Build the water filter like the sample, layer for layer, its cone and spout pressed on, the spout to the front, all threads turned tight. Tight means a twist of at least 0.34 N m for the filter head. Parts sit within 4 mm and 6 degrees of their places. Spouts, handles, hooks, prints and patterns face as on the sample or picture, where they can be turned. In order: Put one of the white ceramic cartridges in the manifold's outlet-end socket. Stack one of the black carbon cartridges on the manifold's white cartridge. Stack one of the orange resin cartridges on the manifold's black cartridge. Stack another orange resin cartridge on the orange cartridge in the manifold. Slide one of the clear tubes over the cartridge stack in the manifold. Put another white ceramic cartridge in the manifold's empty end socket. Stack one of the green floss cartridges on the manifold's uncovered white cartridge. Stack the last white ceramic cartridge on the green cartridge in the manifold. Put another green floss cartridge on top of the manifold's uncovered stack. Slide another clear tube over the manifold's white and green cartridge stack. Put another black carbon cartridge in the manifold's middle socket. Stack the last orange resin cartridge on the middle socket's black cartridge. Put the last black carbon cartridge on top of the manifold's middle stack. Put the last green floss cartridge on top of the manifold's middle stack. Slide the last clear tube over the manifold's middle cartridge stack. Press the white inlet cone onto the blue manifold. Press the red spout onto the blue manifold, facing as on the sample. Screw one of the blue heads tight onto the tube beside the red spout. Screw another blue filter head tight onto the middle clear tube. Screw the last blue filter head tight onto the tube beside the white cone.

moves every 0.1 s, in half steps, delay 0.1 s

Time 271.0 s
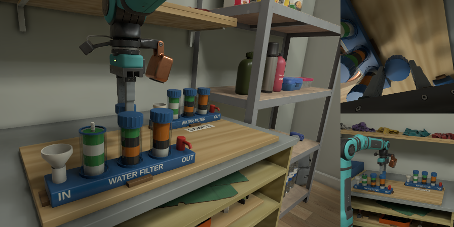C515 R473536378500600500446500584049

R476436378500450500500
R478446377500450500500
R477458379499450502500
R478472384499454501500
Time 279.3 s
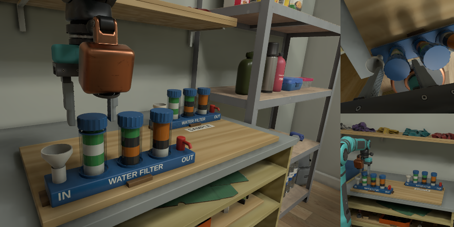C515 R466536345500600500584500554060

R501498498500548500483
R503498499500594500500
R503498499500632500500
R503498499500648500500
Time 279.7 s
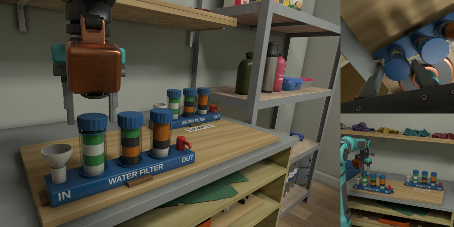C515 R466536345500600500598500520060

R502498498500652500500
R502498498500654500500
R502498498500654500500
R501498497501654502492
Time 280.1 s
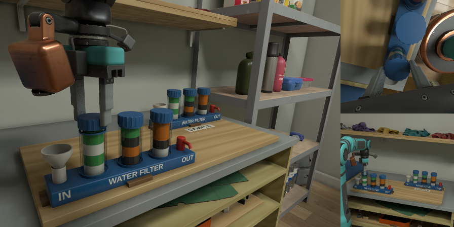C515 R466536345501600500581499442049

R500498497501654502500
R501498499501654501500
R501498498502654501500
R501498498502654501500
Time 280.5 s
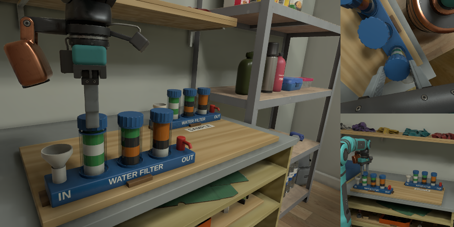C515 R466536345500600500522500402049

R500498498502654500500
R502498498502656500500
R501498497502656499500
R501498497502656499500
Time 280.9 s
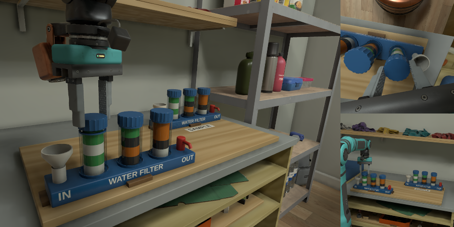C515 R466536345500600500442500418049

R500498497501654499500
R501498498501654498500
R501498498501654498500
R500498498502654498500
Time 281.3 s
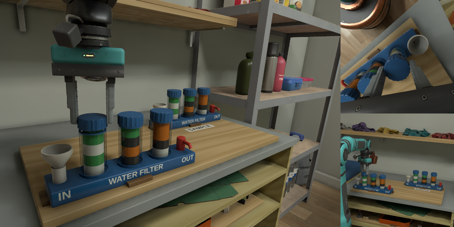C515 R466536345500600500400500499049

R500498498502654498500
R500498498502654498500
R500498500500654500500
R502498499500654500500
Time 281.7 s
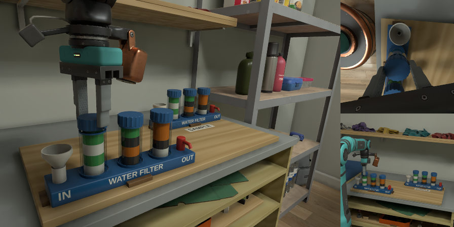C515 R466536345500600501432500573049

R501498499500656500500
R501498498500656500500
R501498498500656500500
R502498500500646500500
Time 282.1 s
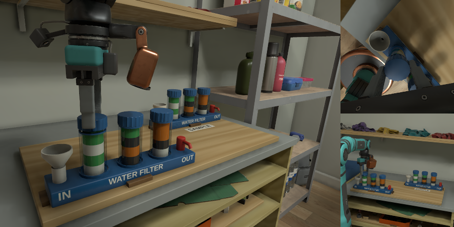C515 R466536345500600501509499600049

R502498500500608500500
hold
R502498499500526500500
hold
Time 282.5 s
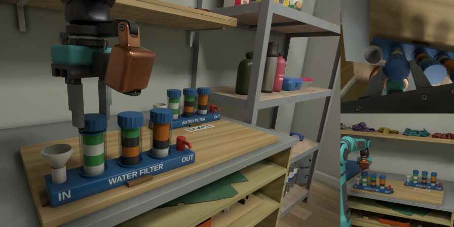C515 R466536345501600500552500585049

hold
hold
R502498499500454500511
R502498499500408500500
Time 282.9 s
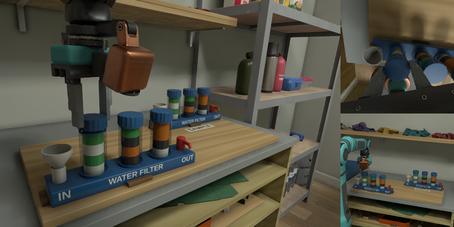C515 R466536345501600500553500585053

R501498497500368500500
R499498498500352500500
R500498498500348500500
R500498498500346500500
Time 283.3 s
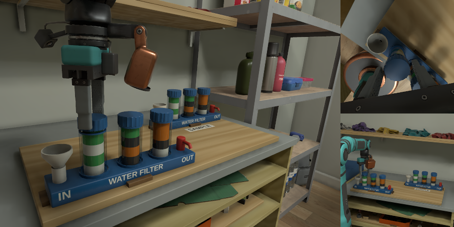C515 R466536345500600500479500598060

R502498498500346500500
R501498498500346500500
R501498498500346500500
R501498499500346500500
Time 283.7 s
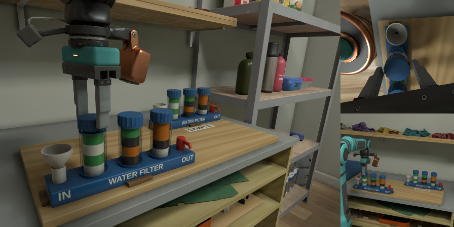C515 R466536345501600500414500550060

R503498498500346500500
R503496497500346500500
R502496498500346500500
R502498498500346500500
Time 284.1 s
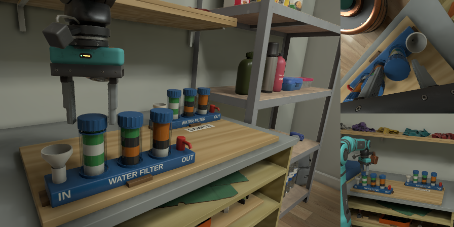C515 R466536344501600500405501470060

R503498499500346500500
R503498499498346499500
R501498499499346499500
R502498499498344501500
